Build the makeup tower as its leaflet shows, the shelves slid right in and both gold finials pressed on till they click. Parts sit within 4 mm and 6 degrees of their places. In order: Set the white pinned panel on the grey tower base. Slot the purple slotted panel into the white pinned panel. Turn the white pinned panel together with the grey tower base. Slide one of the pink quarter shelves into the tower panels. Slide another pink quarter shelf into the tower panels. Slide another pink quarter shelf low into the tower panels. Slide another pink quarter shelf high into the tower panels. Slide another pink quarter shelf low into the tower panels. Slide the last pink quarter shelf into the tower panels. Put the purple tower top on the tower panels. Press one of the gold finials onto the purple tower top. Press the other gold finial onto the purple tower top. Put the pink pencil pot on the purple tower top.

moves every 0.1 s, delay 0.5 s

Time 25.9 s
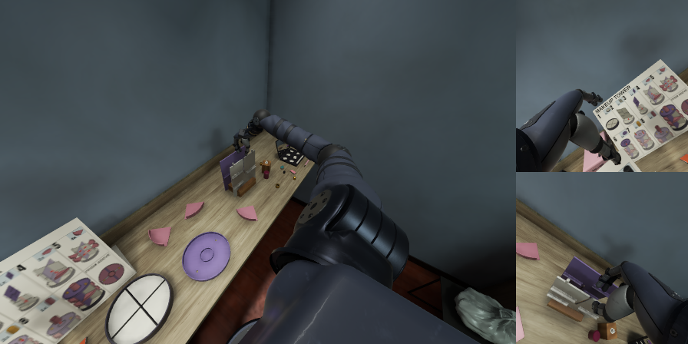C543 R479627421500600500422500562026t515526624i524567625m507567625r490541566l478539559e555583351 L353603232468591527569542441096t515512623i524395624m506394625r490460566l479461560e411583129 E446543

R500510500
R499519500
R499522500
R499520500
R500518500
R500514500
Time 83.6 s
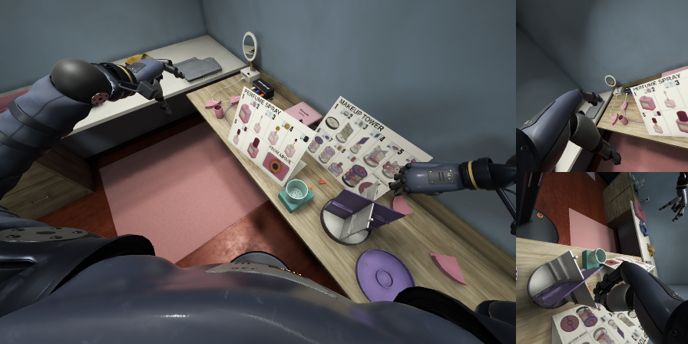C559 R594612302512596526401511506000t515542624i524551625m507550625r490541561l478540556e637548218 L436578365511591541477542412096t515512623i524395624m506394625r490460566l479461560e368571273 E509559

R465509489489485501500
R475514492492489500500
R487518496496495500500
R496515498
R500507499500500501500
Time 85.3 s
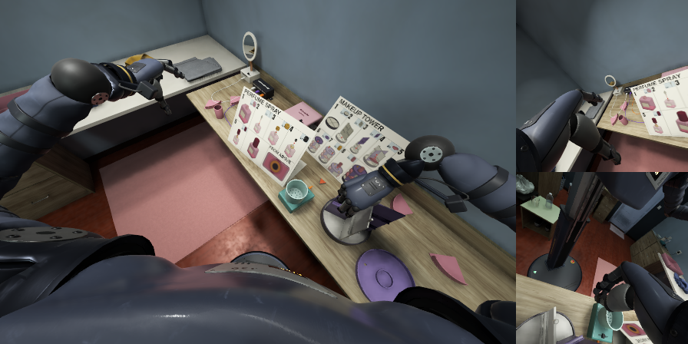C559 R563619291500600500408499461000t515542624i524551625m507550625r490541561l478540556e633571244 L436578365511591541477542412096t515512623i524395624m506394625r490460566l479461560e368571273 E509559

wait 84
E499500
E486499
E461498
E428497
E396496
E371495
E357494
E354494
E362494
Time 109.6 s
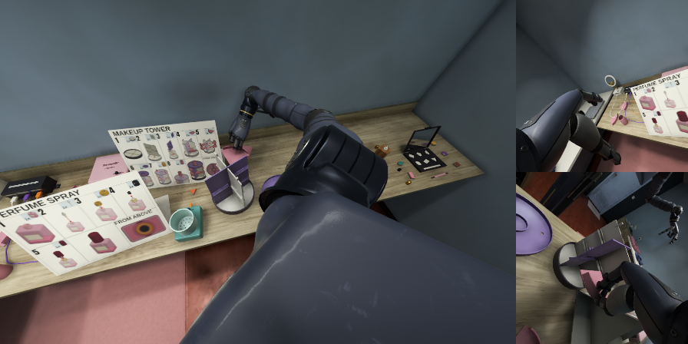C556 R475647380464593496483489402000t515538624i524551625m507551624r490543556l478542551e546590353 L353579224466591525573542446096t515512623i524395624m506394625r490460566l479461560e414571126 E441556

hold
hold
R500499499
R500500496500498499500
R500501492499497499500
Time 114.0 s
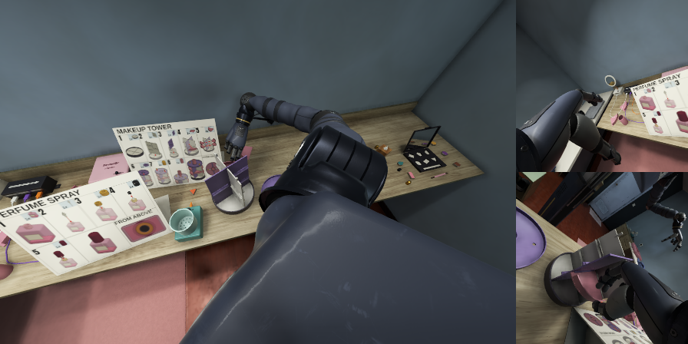C556 R474641372466594492488487402022t515528625i523565625m506566625r491540566l479539559e549587353 L353579224466591525573542447096t515512623i524395624m506394625r490460566l479461560e413571126 E441556

R496480505501521502500e526479497
R497482505501522503500
R498481507501522503500
R499481508502521503500
R501482510502521502500
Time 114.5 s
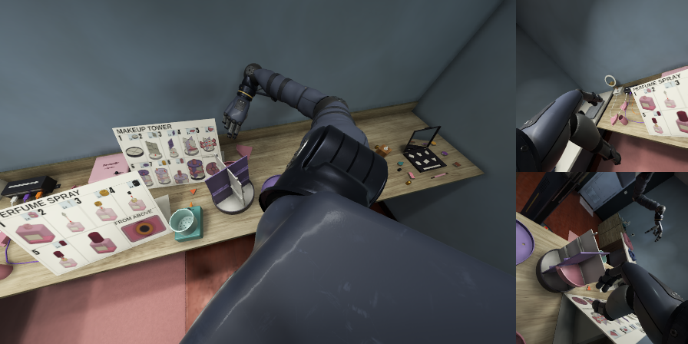C556 R474621382464593500468488406022t515528625i523565625m506566625r491540566l479539559e554578355 L353579224466591525573542446096t515512623i524395624m506394625r490460566l479461560e413571126 E441556

R505482511502522502500
R506482512502521502500
R506485511502518502500
R504488509502514501500
R502492506501509500500
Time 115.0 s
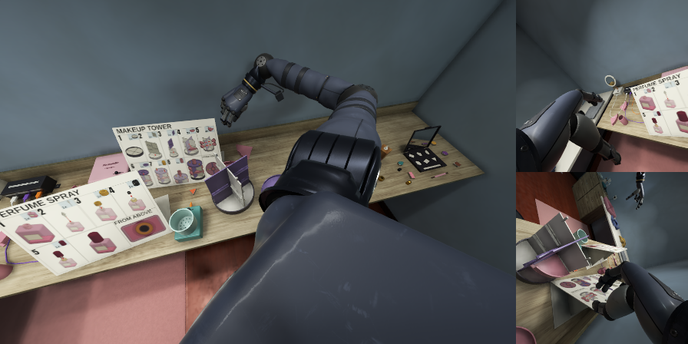C556 R473610387463591518434488426022t515528625i523565625m506566625r491540566l479539559e566571351 L353578224466591525573542446096t515512623i524395624m506394625r490460566l479461560e413571126 E441556

R501495503501505500500
hold
R500500500
hold
hold
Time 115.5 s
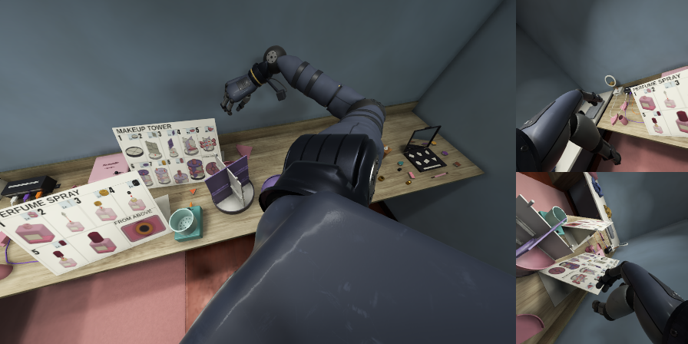C556 R475603393468590531415488449022t515528625i523565625m506566625r491540566l479539559e570577346 L353578224466591525573542446096t515512623i524395624m506394625r490460566l479461560e413571126 E441556

B500500503
B500500511
B500500522
R499500499 B500500534
L499500498 B500500545
B500500554
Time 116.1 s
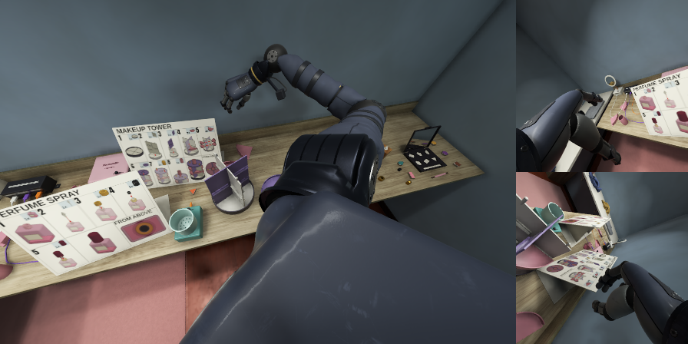C556 R476602393469589532414488451022t515528625i523565625m506566625r491540566l479539559e571577346 L353578224466591525573542446096t515512623i524395624m506394625r490460566l479461560e413571126 E441556

R499499499 L500500498 B500500561
B500500567
R499500499 B500500573
B500500576
L500501499 B500500578
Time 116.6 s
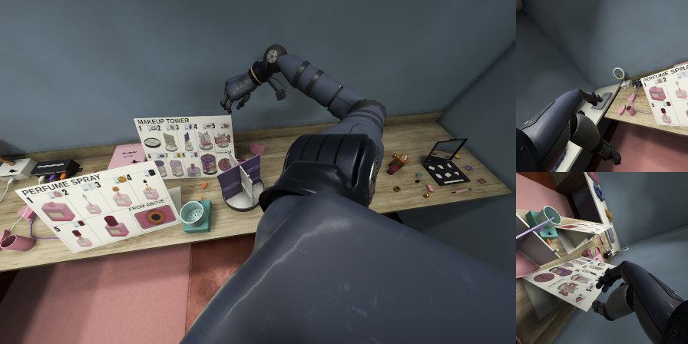C556 R475602393469589532414488450022t515528625i523565625m506566625r491540566l479539559e571577346 L353578223466591525573542446096t515512623i524395624m506394625r490460566l479461560e414571126 E441556

B500500577
B500500575
B500500571
B500500566
B500500559
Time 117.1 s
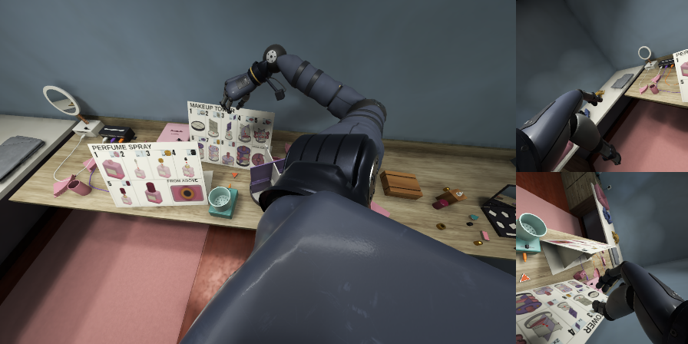C556 R475602393469590532414488450022t515528625i523565625m506566625r491540566l479539559e571577346 L353578223466591525573542446096t515512623i524395624m506394625r490460566l479461560e414570126 E441556

R501500501 B500500550
L500500501 B500500540
B500500530
R501500500 L501499501 B500500519
R502500500 L501499501
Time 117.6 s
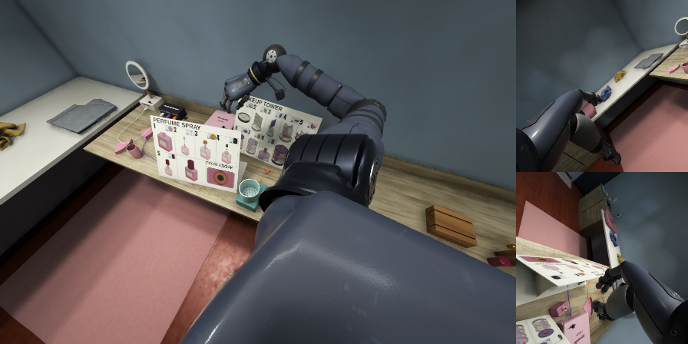C556 R475602393469590532414488450022t515528625i523565625m506566625r491540566l479539559e571577346 L353578223466591525573542446096t515512623i524395624m506394625r490460566l479461560e414570126 E441556

L501500502 B504500501
B512500499
B521500499
B529500500
B536500500
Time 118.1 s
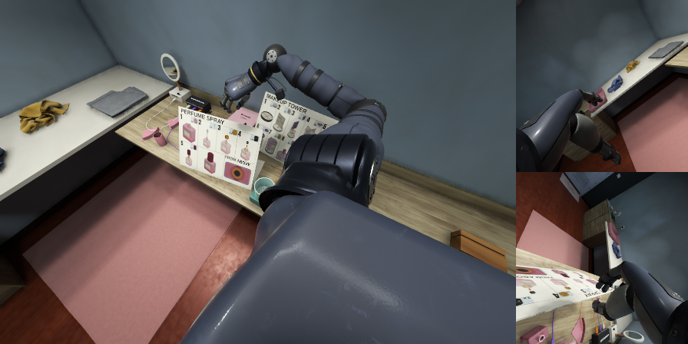C556 R475602393469589532414488450022t515528625i523565625m506566625r491540566l479539559e571577346 L353578223466591525573542447096t515512623i524395624m506394625r490460566l479461560e414571126 E441556

L497501501 B543500500
B550500500
R500500501 B555500500
B560500500
B564500500
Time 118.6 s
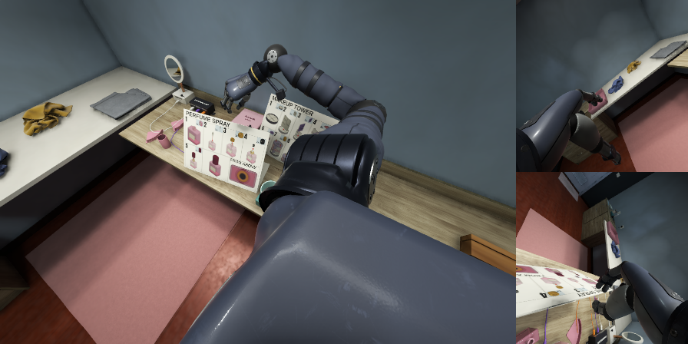C556 R475602393469589532414488450022t515528625i523565625m506566625r491540566l479539559e571577346 L353578224466591525573542447096t515512623i524395624m506394625r490460566l479461560e413571126 E441556

B567500500
B569500500
B570500500
B570500500
B568500500
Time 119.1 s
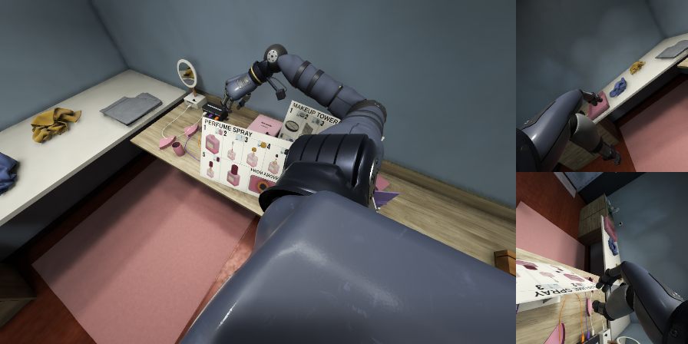C556 R476602393469589532414488450022t515528625i523565625m506566625r491540566l479539559e570577346 L353578224466591525573542447096t515512623i524395624m506394625r490460566l479461560e413571126 E441556

B566500500
B563500500
B559500501
B553500501
B547500500
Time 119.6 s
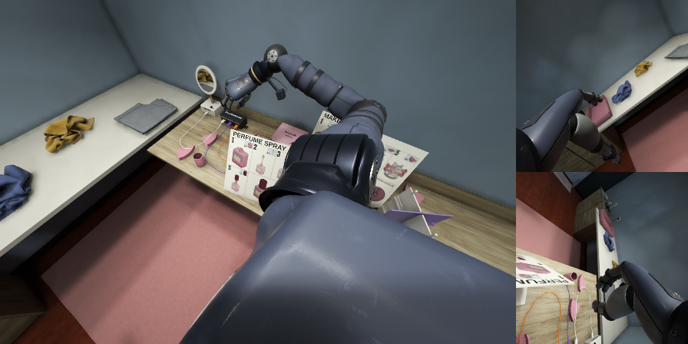C556 R476602393469590532414488450022t515528625i523565625m506566625r491540566l479539559e571577346 L353579224466591525573542446096t515512623i524395624m506394625r490460566l479461560e414571126 E441556

B541500500
B534500500
B526500500
B518500500
B510500500
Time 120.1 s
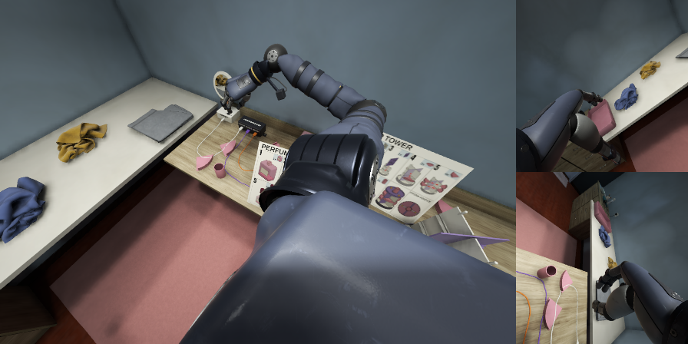C556 R476602393469590532414488450022t515528625i523565625m506566625r491540566l479539559e571577345 L353579224466591525573542446096t515512623i524395624m506394625r490460566l479461560e414571126 E441556

hold
hold
hold
hold
hold
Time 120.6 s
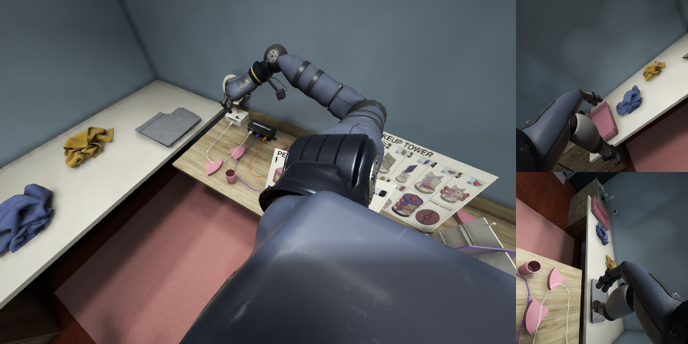C556 R476602393469590532414488450022t515528625i523565625m506566625r491540566l479539559e572577345 L353579224466591525573542446096t515512623i524395624m506394625r490460566l479461560e414571126 E441556

hold
R500501500499501500500
R499505501498503499500
R497511503496505499500
R494518505494508498500e495502503
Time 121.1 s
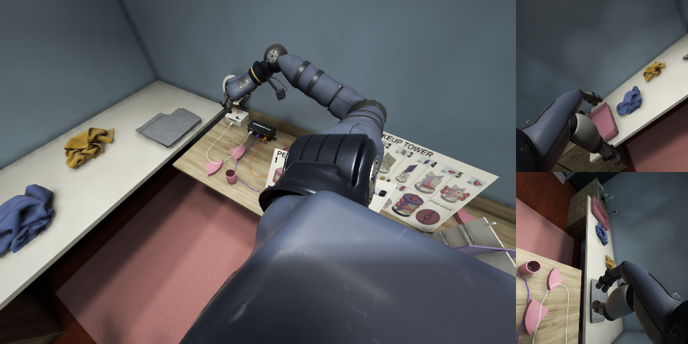C556 R476602393469589532414488450022t515528625i523565625m506566625r491540566l479539559e571577346 L353578224466591525573542446096t515512623i524395624m506394625r490460566l479461560e413571126 E441556

R492524506492511498500e493505503
R492528507490514497500e493503504
R493532506489516496500e493502504
R494535507489517496500
R495538507490518496500
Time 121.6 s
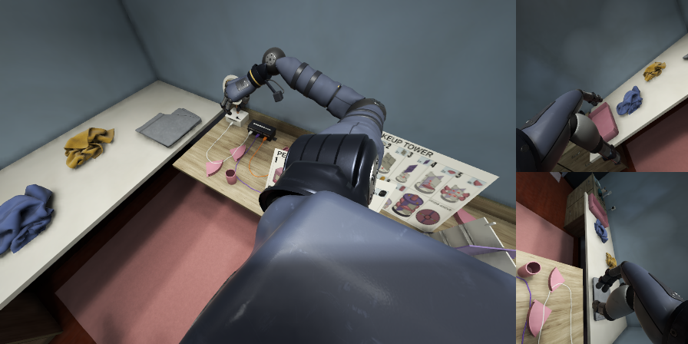C556 R474607394473592529410487458022t515528625i523565625m506566625r491540566l479539559e569577347 L353578224466591525573542447096t515512623i524395624m506394625r490460566l479461560e413571126 E441556

R497540508491519496500
R499541508491519496500e492501504
R501540508492519497500e492499505
R504537508494519497500e493498505
R506534508495517497500e493498505
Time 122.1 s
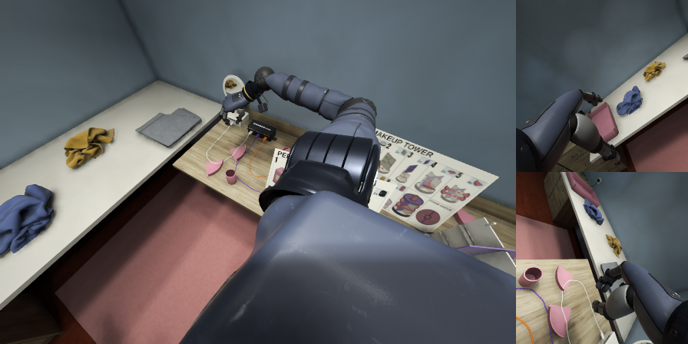C556 R471626398487598515401489490022t515528625i523565625m506566625r491540566l479539559e565577350 L353578224466591525573542447096t515512623i524395624m506394625r490460566l479461560e413571126 E441556

R507529508496515498500e495496504
R508525507498513498500e495497504
R508521506499511498500e496498503
R508517505499509499500e497499502
R506512504499507500500e498498502
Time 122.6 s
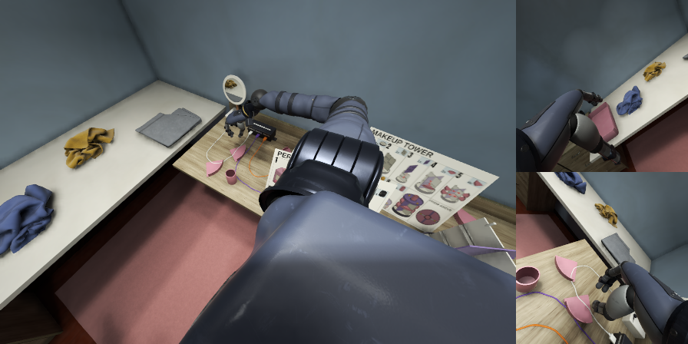C556 R473647402497600503403496526022t515528625i523565625m506566625r491540566l479539559e560578352 L353579224466591525573542447096t515512623i524395624m506394625r490460566l479461560e413571126 E441556

R504507503500504500500e498498502
R502503502500502500500
hold
hold
hold
